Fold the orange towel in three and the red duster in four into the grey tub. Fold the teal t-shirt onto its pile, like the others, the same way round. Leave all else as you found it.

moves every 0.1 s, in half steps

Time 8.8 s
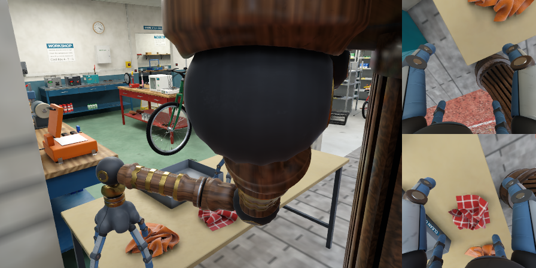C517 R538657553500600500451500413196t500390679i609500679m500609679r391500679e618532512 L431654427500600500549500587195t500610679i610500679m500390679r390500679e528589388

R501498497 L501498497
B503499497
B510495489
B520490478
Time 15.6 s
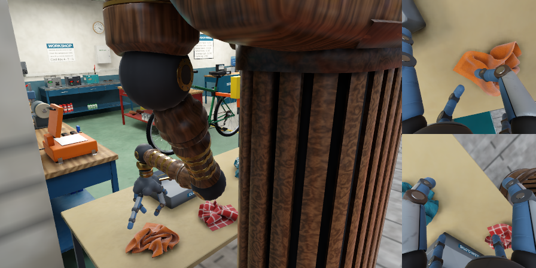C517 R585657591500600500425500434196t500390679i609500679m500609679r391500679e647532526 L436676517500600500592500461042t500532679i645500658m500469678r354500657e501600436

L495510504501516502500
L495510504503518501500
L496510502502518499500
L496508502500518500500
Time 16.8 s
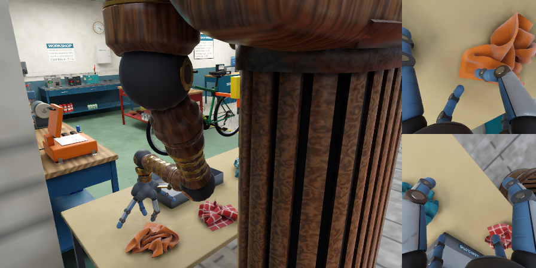C517 R585657591500600500425500434196t500390679i609500679m500609679r391500679e647532526 L433684521500600500568500427043t500532679i646500658m500469679r354500657e493601437

L495510503503516501500
L495508503500516500500
L496508502500516500500
L498508501500514500500
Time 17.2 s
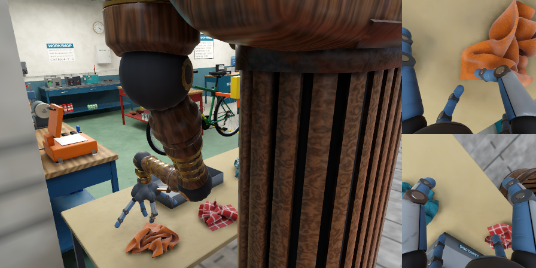C517 R585657591500600500425500434196t500390679i609500679m500609679r391500679e647532526 L432686522500600500559500419043t500532679i646500658m500469679r354500657e491601437

L498504501500510500500
L498502501502506499500
hold
hold
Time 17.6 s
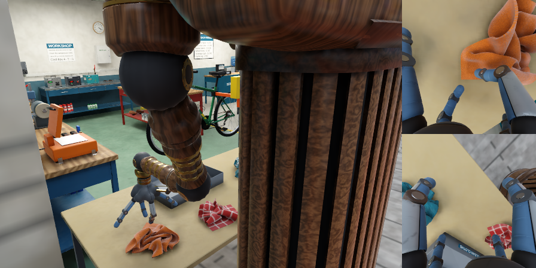C517 R585657591500600500425500434196t500390679i609500679m500609679r391500679e647532526 L432687523500600500555500417043t500532679i646500658m500469679r354500657e490601437

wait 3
L500496496
Le504494509
hold
hold
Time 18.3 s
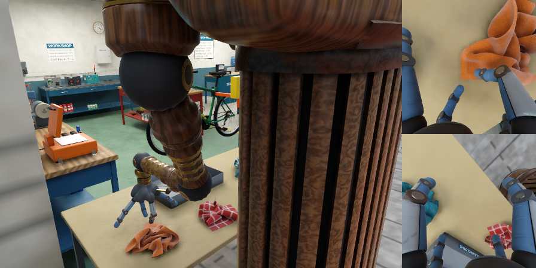C517 R585657591500600500425500434196t500390679i609500679m500609679r391500679e647532526 L432687523500600500555500417043t500532679i646500658m500469679r354500657e491601437

hold
L500506496500502500500
L501516493
L503520492
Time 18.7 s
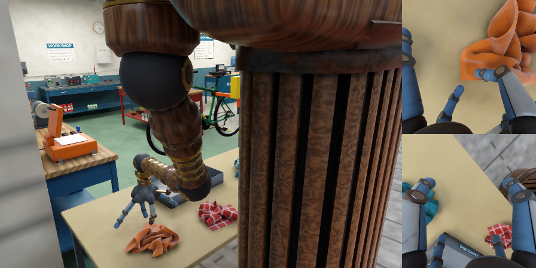C517 R585657591500600500425500434196t500390679i609500679m500609679r391500679e647532526 L432689522500600500555500416043t500532679i646500658m500469679r354500657e490601437

L504518494
L504516494
L502516495
L503510496
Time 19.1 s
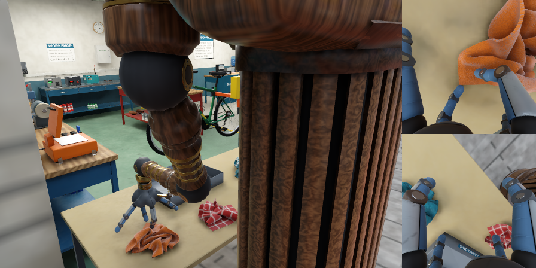C517 R585657591500600500425500434196t500390679i609500679m500609679r391500679e647532526 L432693522500600500555500416043t500532679i646500658m500469679r354500657e489602436

hold
hold
hold
L500500496
L498504496
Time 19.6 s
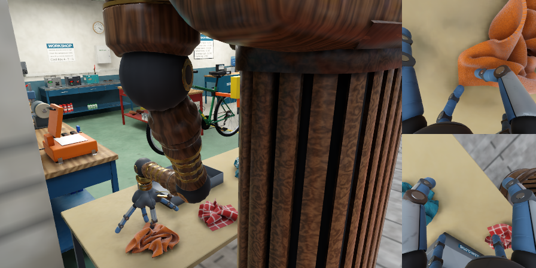C517 R585657591500600500425500434196t500390679i609500679m500609679r391500679e647532526 L433693522500600500555500416043t500532679i646500658m500469679r354500657e489602436

L499506498
L501506497
L501506497
L501506497
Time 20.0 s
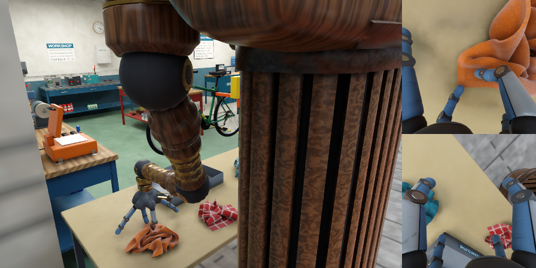C517 R585657591500600500425500434196t500390679i609500679m500609679r391500679e647532526 L433695522500600500555500416043t500532679i646500658m500469679r354500657e489602436

L499506498
L498506496
L498508496
L499498498
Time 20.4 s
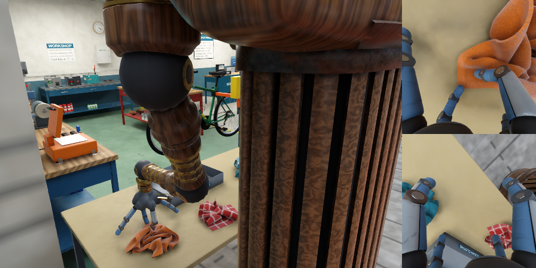C517 R585657591500600500425500434196t500390679i609500679m500609679r391500679e647532526 L433696522500600500555500416042t500531678i646500658m500469678r354500657e488602437

Lt500501501m500499501
Lt500502501
hold
hold
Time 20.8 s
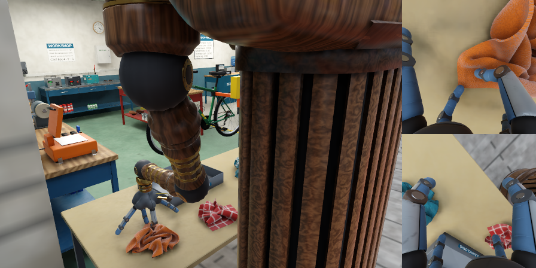C517 R585657591500600500425500434196t500390679i609500679m500609679r391500679e647532526 L432696522500600500555500416043t500531679i646500658m500469679r354500657e488602437

hold
L500500496m500498500
hold
hold
L500502496
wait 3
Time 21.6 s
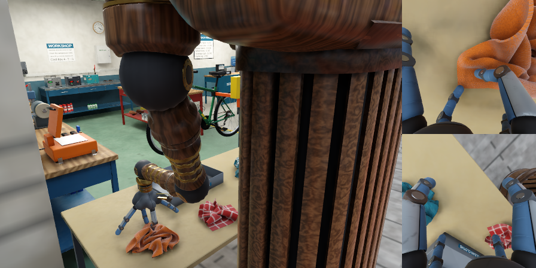C517 R585657591500600500425500434196t500390679i609500679m500609679r391500679e647532526 L433696522500600500555500416044t500531679i646500658m500468679r354500657e488602436

Lt500496500m500504500
hold
Lt500495500m500505500
Lt500496500m500505500
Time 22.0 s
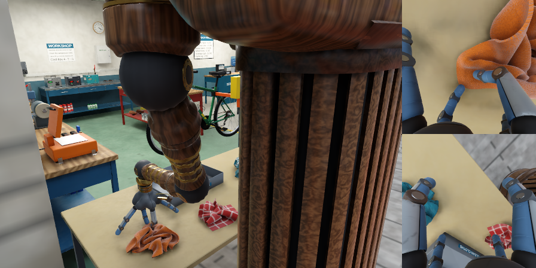C517 R585657591500600500425500434196t500390679i609500679m500609679r391500679e647532526 L433696522500600500555500416035t500526679i646500658m500472679r354500657e489602436

Lt500496500m500504500
L499502498t500496500m500504500
Lt500496500m500504500
Lt500496500m500504500
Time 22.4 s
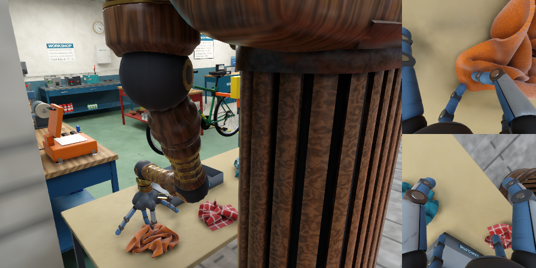C517 R585657591500600500425500434196t500390679i609500679m500609679r391500679e647532526 L433696522500600500555500416024t500521678i646500658m500477678r354500657e488602437

L500502496t500496501m500504501
Lt500496501m500504501
Lt500496500m500504500
Lt500495500m500505500
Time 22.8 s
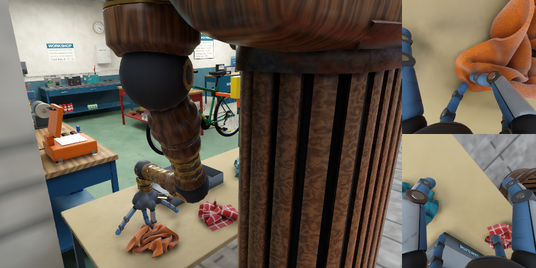C517 R585657591500600500425500434196t500390679i609500679m500609679r391500679e647532526 L433696522500600500555500416013t500515679i646500658m500482679r354500657e488602436

L500504496t500495500m500505500
Lt500496500m500504500
Lt500496500m500505500
Lt500496500m500504500
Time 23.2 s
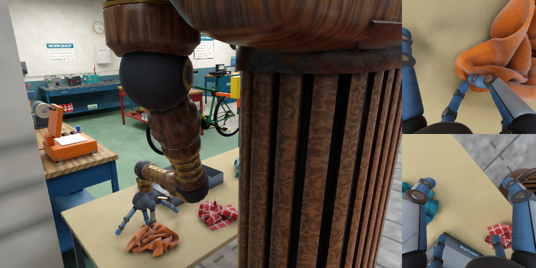C517 R585657591500600500425500434196t500390679i609500679m500609679r391500679e647532527 L433696522500600500555500416003t500510679i646500658m500487679r354500657e488602436

Lt500496500m500505500
Lt500495497m500507496r501500501
Lt500483489i495500504m500524484r505500504
Lt500473481i492500506m500538471r507500506
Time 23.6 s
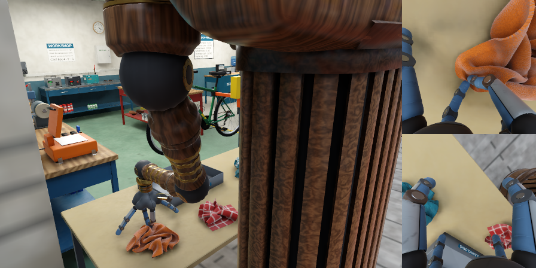C517 R585657591500600500425500434196t500390679i609500679m500609679r391500679e647532527 L433696522500600500555500416000t500508679i643500659m500489679r357500659e488602436

Lt500470478i492500506m500542466r508500506
Li492500506r508500506
Li492500506r508500506
Li492500505r508500505
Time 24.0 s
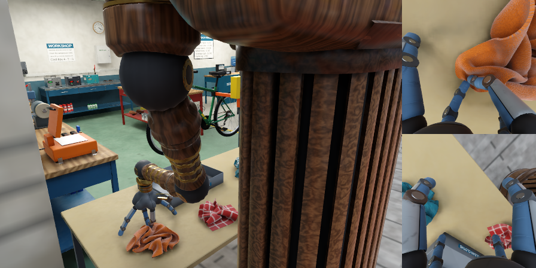C517 R585657591500600500425500434196t500390679i609500679m500609679r391500679e647532527 L433696522500600500555500416000t500508678i633500667m500489679r366500667e488602436

Li492500505r508500505
Li492500505r508500505
Li493500504r508500505
Li493500504r508500504
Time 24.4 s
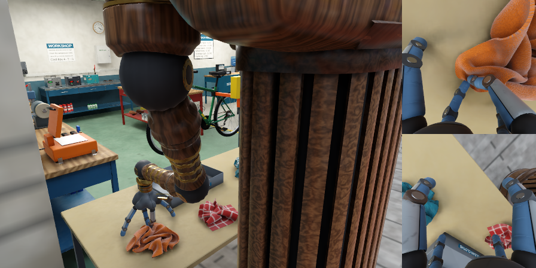C517 R585657591500600500425500434196t500390679i609500679m500609679r391500679e647532526 L433696522500600500555500416000t500508678i624500672m500489679r376500673e488602436

Li493500504r508500504
L500504496i494500503r507500504
Li494500503r505500503
hold
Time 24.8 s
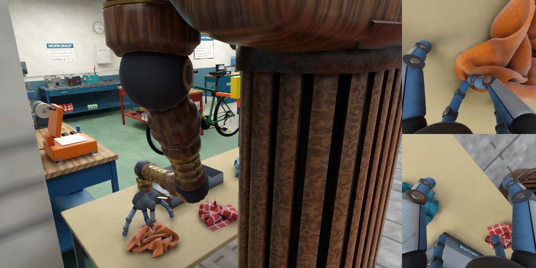C517 R585657591500600500425500434196t500390679i609500679m500609679r391500679e647532526 L433696522500600500555500416000t500508678i617500676m500489679r383500677e488602436

hold
hold
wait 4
L500488496
L502474490
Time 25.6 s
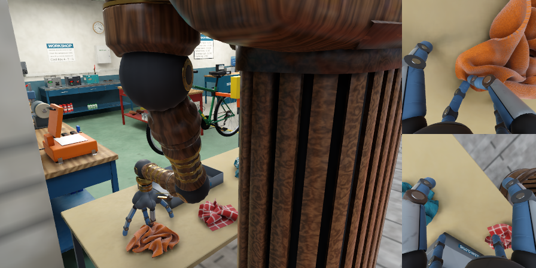C517 R585657591500600500425500434196t500390679i609500679m500609679r391500679e647532526 L433694522500600500555500416000t500508678i616500677m500489679r384500677e489602436

L503458487
L505446487
L505442484
L506442481
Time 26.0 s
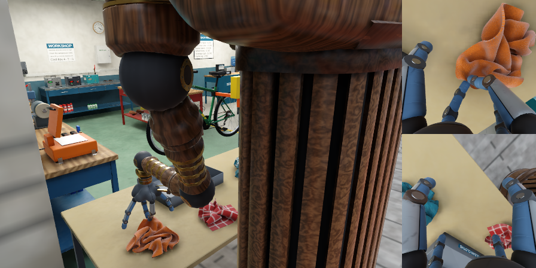C517 R585657591500600500425500434196t500390679i609500679m500609679r391500679e647532526 L434683519500600501555501416000t500508678i616500677m500489679r384500677e492604433

L507444479
L507446479e519498497
L506450477
L507456479498500501500
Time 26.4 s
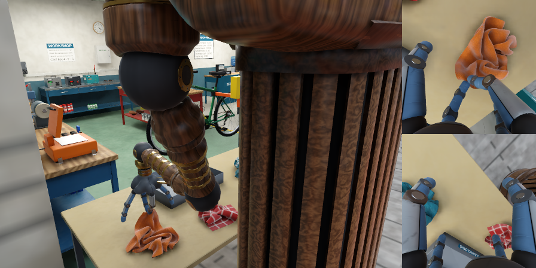C517 R585657591500600500425500434196t500390679i609500679m500609679r391500679e647532526 L435672515500600501555501416000t500508678i616500677m500489679r384500677e496606430

L506466481
L505476487
L503488492
hold
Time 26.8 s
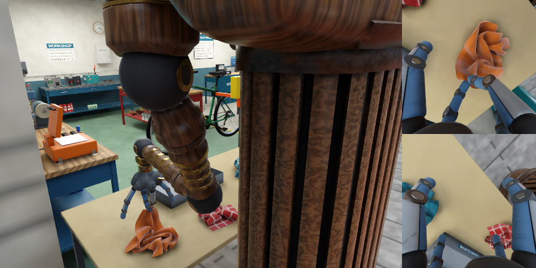C517 R585657591500600500425500434196t500390679i609500679m500609679r391500679e647532527 L436667513499600500555501416000t500508678i616500677m500489679r384500677e498606428

hold
hold
L500498496
Ri506500498r494500498
Ri516500493r484500493
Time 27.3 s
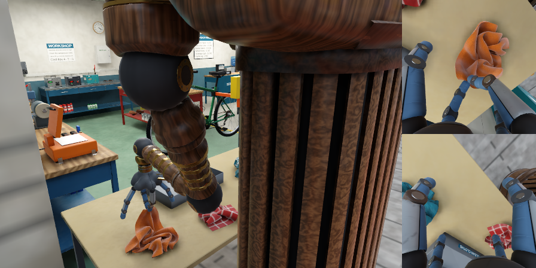C517 R585657591500600500425500434196t500390679i611500679m500609679r389500679e647532526 L436667512500600500555500416000t500508678i616500677m500489679r384500677e498606428

Ri524500488r476500488
Ri528500482r472500482
Ri519500487r481500487
Ri513500490r487500490
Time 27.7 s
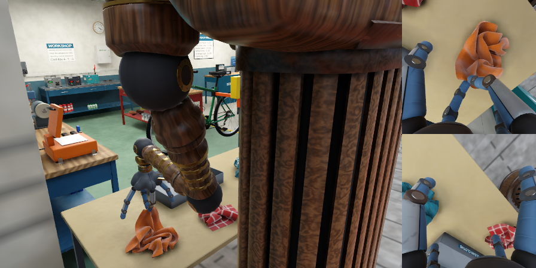C517 R585657591500600500425500434196t500390679i639500663m500609679r361500663e647532526 L436667512500600500555500416000t500508678i616500677m500489679r384500677e498606428

hold
Ri504500497r496500497
R498496496t500503500m500498500 L498496496
R492494493498504501500t500508500m500492500 L499488494
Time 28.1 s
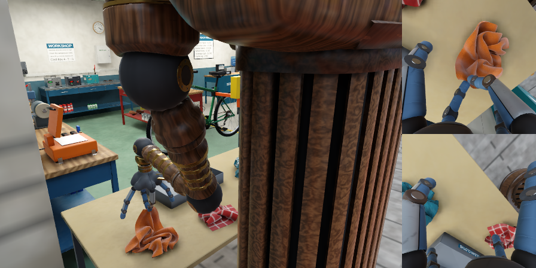C517 R585657591500600500425500434196t500392679i647500657m500608679r353500657e647532526 L436667512500600500555500416000t500508678i616500677m500489679r384500677e498606428

R486490489495510503500t500512500m500488500 L500480491
R477484485493516504500t500511500m500489500 L500470487
R473482482490518503500t500508500m500489500 L500462482
R470480479488518503500t500505500m500489500 L500460482
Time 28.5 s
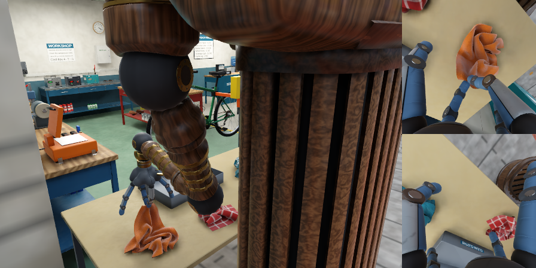C517 R579654588497600493417494444168t500406679i646500657m500593679r354500657e646532527 L436660510499600500555501416000t500508678i616500677m500489679r384500677e498607427

R468480480489520505500t500505500m500489500 L500460482
R467482478489520505500t500506500m500489500 L499458485e508492512
R467482478488518503500t500507500m500489500 L499458485e508490512
R467482478488518503500t500508500m500489500 L501458484e503492512
